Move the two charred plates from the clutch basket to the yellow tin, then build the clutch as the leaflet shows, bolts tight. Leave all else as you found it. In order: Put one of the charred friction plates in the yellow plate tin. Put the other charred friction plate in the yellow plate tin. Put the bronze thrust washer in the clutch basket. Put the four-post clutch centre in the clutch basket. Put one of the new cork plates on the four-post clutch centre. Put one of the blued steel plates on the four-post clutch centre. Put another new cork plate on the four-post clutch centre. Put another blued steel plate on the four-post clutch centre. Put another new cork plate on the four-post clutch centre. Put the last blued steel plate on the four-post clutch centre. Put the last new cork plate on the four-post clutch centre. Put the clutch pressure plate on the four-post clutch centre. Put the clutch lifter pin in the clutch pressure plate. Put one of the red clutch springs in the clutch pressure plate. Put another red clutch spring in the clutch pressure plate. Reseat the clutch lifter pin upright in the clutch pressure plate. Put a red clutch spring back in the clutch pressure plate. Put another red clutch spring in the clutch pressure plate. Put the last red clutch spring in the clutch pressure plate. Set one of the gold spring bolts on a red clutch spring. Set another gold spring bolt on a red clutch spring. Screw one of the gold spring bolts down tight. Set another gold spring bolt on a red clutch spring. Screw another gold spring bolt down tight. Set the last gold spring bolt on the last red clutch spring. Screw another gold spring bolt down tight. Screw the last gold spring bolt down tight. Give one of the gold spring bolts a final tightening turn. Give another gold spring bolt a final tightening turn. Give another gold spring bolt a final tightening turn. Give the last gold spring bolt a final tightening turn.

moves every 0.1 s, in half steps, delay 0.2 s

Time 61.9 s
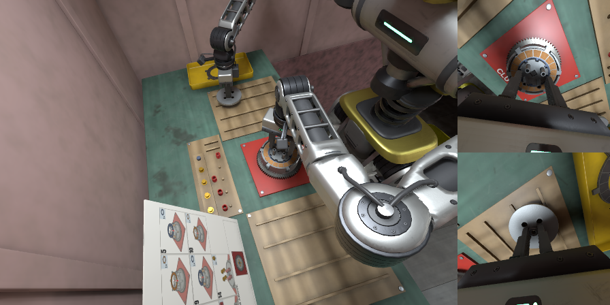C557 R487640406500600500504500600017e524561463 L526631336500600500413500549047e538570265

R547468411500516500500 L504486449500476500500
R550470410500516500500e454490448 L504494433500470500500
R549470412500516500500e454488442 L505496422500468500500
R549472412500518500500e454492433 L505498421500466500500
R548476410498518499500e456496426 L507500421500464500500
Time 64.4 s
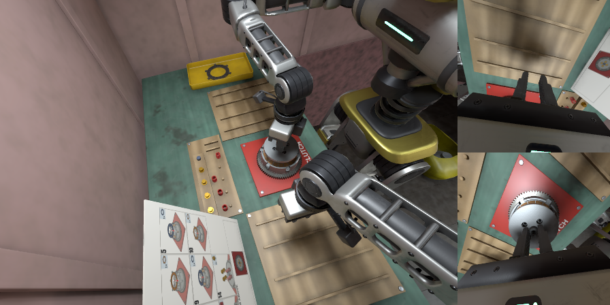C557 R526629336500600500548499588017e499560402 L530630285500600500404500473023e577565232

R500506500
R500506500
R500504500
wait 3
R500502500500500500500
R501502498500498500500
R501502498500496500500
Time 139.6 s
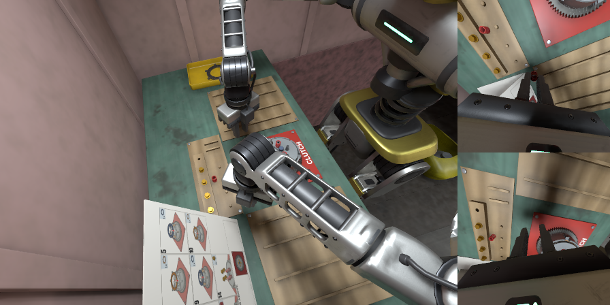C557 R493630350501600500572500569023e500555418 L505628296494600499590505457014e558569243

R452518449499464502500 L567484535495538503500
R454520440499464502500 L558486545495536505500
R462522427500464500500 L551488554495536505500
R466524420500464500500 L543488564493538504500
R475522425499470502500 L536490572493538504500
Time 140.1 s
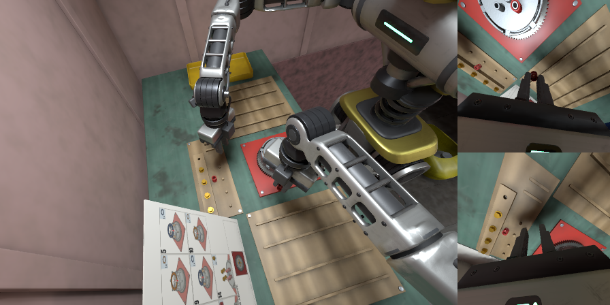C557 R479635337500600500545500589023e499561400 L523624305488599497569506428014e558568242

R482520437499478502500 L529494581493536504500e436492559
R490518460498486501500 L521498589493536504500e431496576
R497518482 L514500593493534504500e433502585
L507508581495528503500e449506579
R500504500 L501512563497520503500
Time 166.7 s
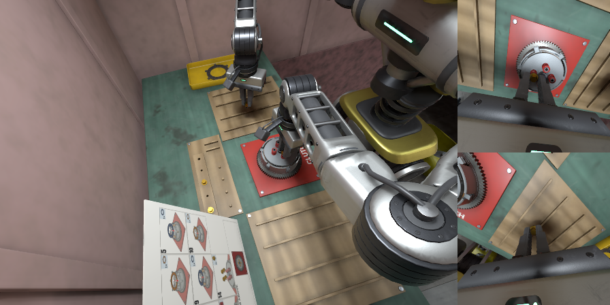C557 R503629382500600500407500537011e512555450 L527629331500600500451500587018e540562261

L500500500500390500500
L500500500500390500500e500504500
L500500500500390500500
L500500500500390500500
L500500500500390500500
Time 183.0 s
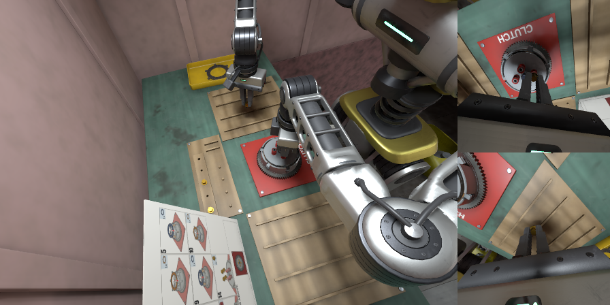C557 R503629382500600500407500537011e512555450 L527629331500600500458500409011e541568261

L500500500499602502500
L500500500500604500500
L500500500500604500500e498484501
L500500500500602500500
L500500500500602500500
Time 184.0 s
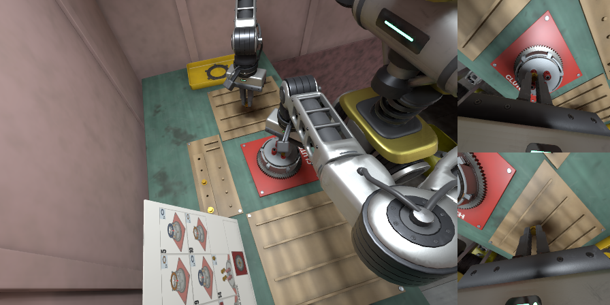C557 R503629382500600500407500537011e512555450 L527630331500600500438500578011e540562261

L500500500500604500500e497484503
L500500500500602500500
L500500500500602500500
L500500500500604500500
L500500500502604501500
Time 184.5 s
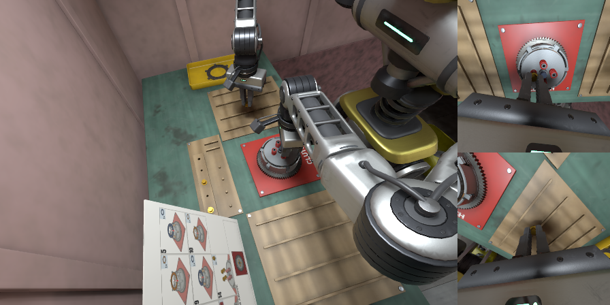C557 R503629382500600500407500537011e512555450 L527630331500600500520500598011e540559262

L500500500502580501500
L500500500500538500500
hold
hold
L500500500500500500510
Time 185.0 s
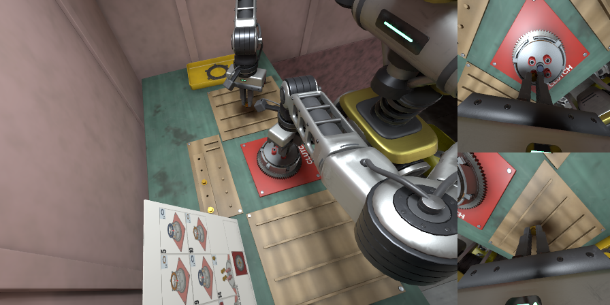C557 R503629382500600500407500537011e512555450 L527630331500600500576500565011e540559262

L500500500500500500507
hold
hold
hold
hold
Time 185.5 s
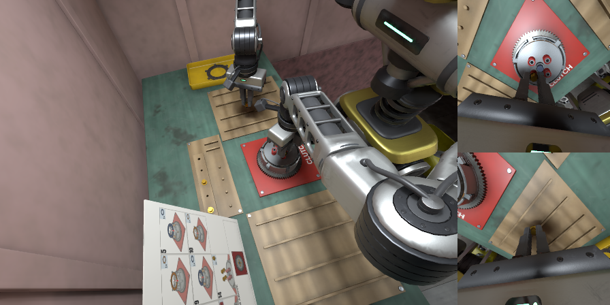C557 R503629382500600500407500537011e512555450 L527630331500600500576500565018e540559262

L500496500
L498484499
L497472497500496500503
L490472493498488501500
L481482486498478501500
L474490482496470501500
L468494481496464501500
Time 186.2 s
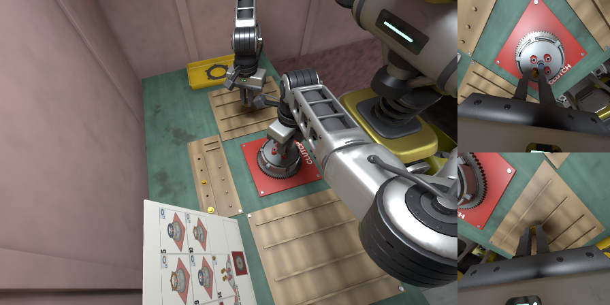C557 R503629382500600500407500537011e512555450 L526624330499600499572501570021e540556261

L468498481495464503500
L469500479495464503500
L469502479497462503500e503490497
L469504479497462503500e500494500
L469504479495464503500
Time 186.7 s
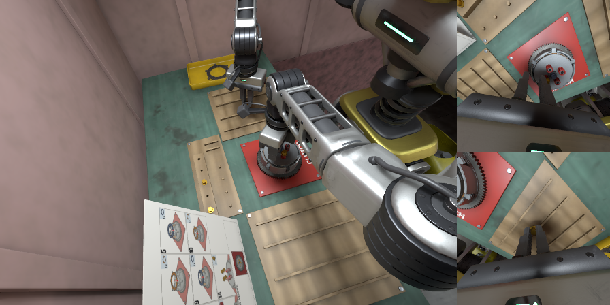C557 R503629382500600500407500537011e512556450 L517623325499600495545505589021e541554260

L469506479495464505500
L469508479496464505500
L468504481496464505500
L469506479496464505500
L469508479496464505500
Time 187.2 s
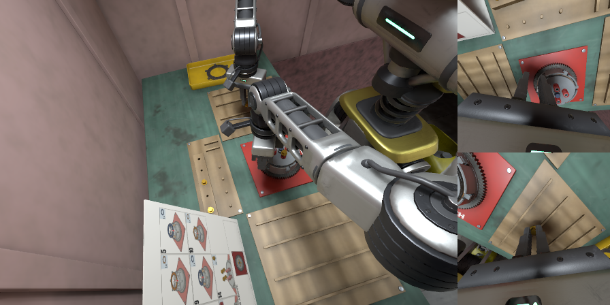C557 R503629382500600500407500537011e512555450 L508625319498600491511509599021e540555261

L469508479496464505500
L468508481496464505500
L468508481496464507500
R501498498 L469508479496464507500
R503494488500496500500 L469510479498464508500
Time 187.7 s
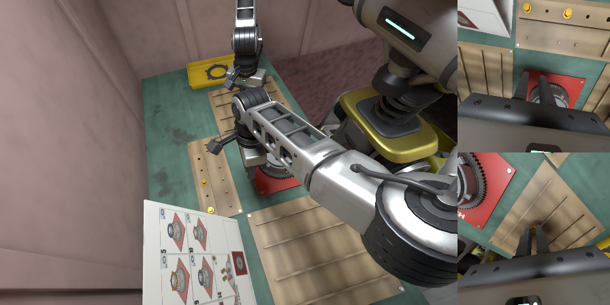C557 R503629382500600500407500537011e512555450 L499627313496599486472513595021e540556262

R509486474500492500500 L469510479498464508500
R520472450500486500500 L467510478498464508500
R528462429500478500500 L467510478496464507500
R532458413500474500500 L469510479498464508500
R536458408500474500500 L470512479498466508500
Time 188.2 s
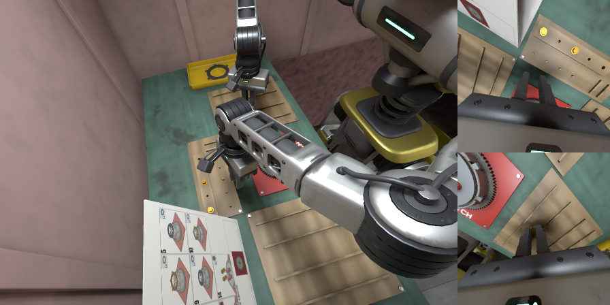C557 R506624371500600500404500527011e507552441 L490630307496598482441512579021e538558264

R537462404498474499500 L469512479497466510500
R537470404498472499500e480480399 L468512481497464510500
R537484404500472500500 L468512481497464510500e491504516
R536500408500474500500 L469514479497466510500
R527526431498480499500 L467514478497466512500
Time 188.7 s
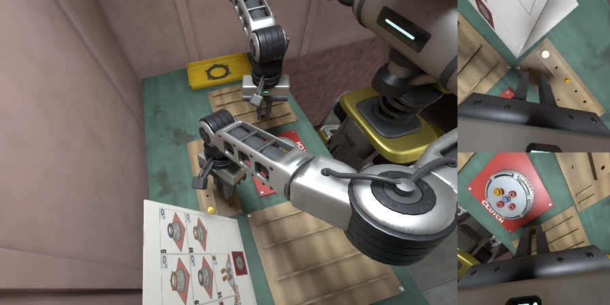C557 R515615348500600500400500504011e500547414 L482633302495597478419509557021e536561268

R516546457498488499500 L470518481497466510500
R505544481498494499500 L473518484497470510500
R501534496 L477518487498476508500
R500518500 L486520490498484506500
R499506502 L495520496
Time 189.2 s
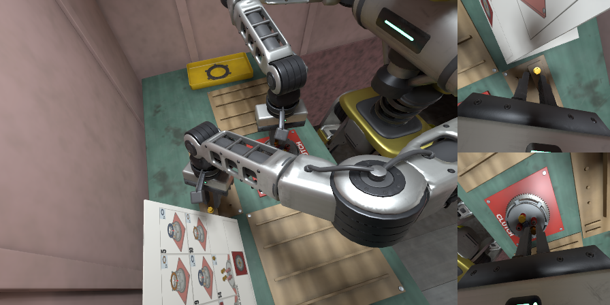C557 R521623334500600500400500490011e499553402 L474637296494596474405502530021e534564272

L498512499
L498504499502500501500
L500500500
hold
hold
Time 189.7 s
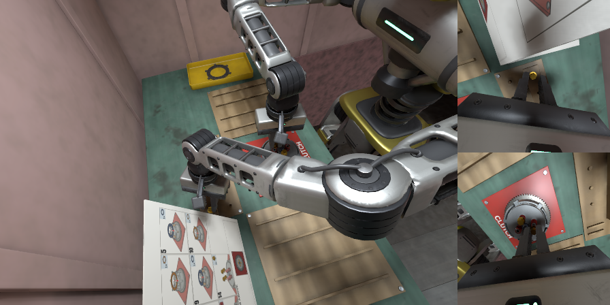C557 R521625335500600500400500490011e499553402 L473641296493596474403500525021e534566273

hold
R501504498
R499508498
R500508500
R500506500
R500506500
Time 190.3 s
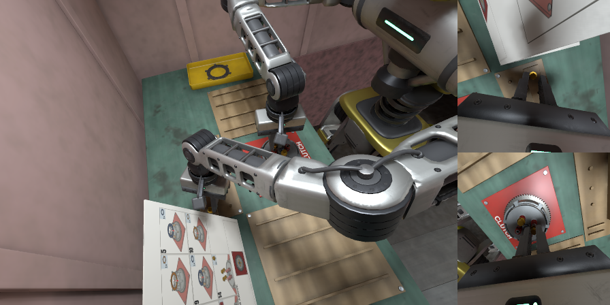C557 R520626335500600500400500490011e499554402 L473641296493596474403500525021e534566273

R500508500
R500508500
R500506500
hold
hold
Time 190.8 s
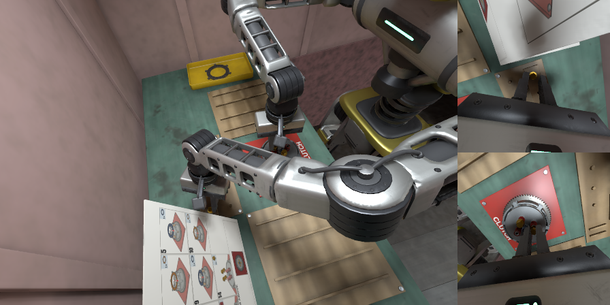C557 R521628335500600500400500490011e499555401 L473641296493596474403500525021e534565273

hold
R500504500502516501500
R500510500502536501500
R500508500500566500500
R498504499500592500500
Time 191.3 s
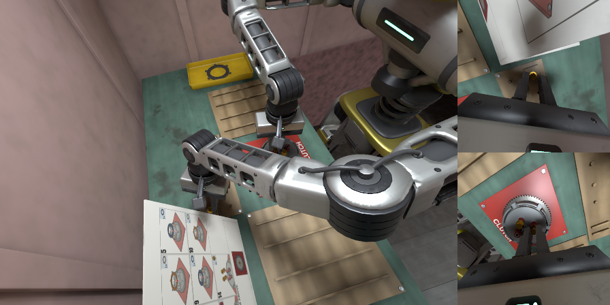C557 R521629335500600501400500503011e499556401 L473641296493596474403500525021e534565273

R498504499500606500500
R498504499500610500500e500500500
R499504502500610500500
R499504502500608500500
R499504502500608500500
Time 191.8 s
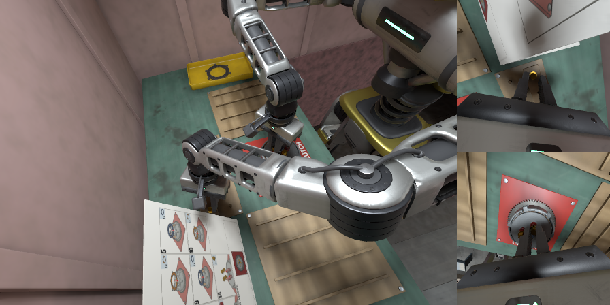C557 R520629335500600500445500583011e499556401 L473640296493596474403500525021e534565273

R499504502500610500500
R499504502500610500500
R499504502500608500500e500500500 Le501500498
R500504500502608501500
R500504500502610501500
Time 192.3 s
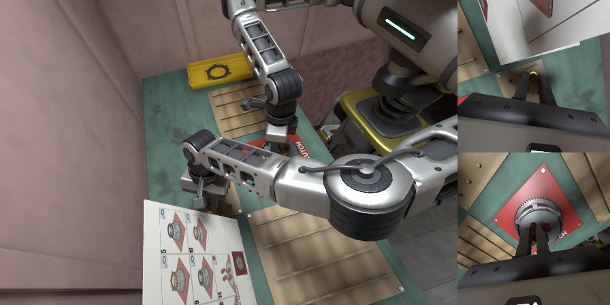C557 R520629335500600500542500591011e499557402 L473641296493596474403500525021e534565273

R499504502500610500500
R501504502499608502500
R502504501502608501500
R500504500502610501500
R500504500500610500500
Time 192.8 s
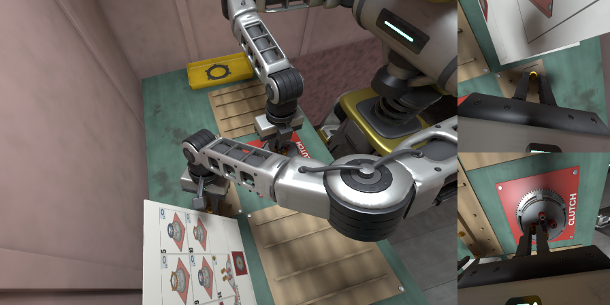C557 R521629335500600500599500512011e499559402 L473641296493596474403500525021e534565273

R500504500500608500500e500504500
R500504500500608500500
R500504500502610501500
R500504500500610500500
R500504500500608500500
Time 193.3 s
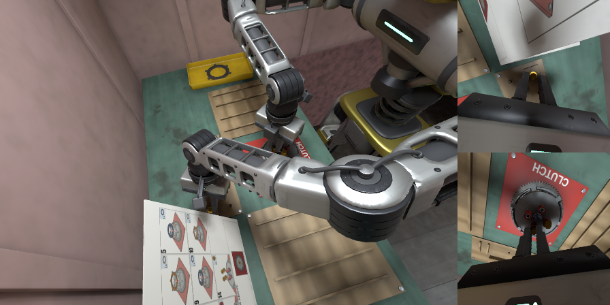C557 R521629335500600500562500422011e499560402 L473641296493596474403500525021e534566273

R501504498500608500500
R501504498500610500500e500506500
R500504500501610498500
R500504500501610498500
R498504499500610500500
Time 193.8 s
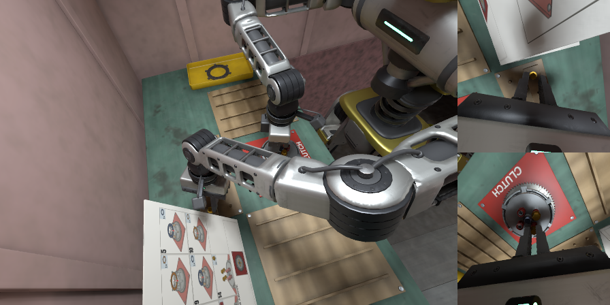C557 R521629335500600500457500410011e499562403 L473641296493596474403500525021e534565273

R498504499500602500500e501504498
R500504500500564500500
hold
R500504500
hold
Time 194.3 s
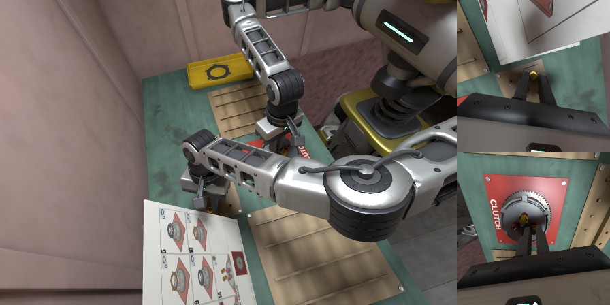C557 R521629335500600500414500449011e499563403 L473641296493596474403500525021e534566273

L500502500
L501510498
R500504500500500500510 L501520498
R500504500500500500507 L501520498
R500502500500492500500 L500514500
R500500500500454500500 L500506500
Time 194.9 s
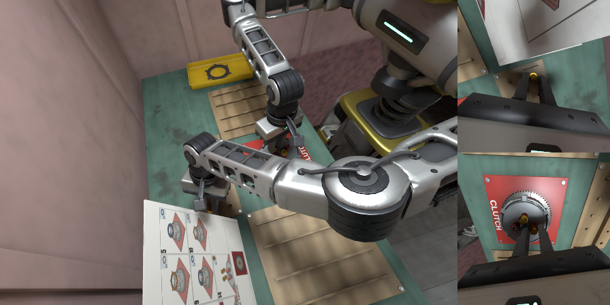C557 R521629335500600500414500449018e499563403 L473644295493596474403500525021e534567273

R500500500500412500500 L500504500500500500479
R500500500500394500500
R500498500500390500500 L500500500
R500498500500390500500
R500500500500390500500 L500496500
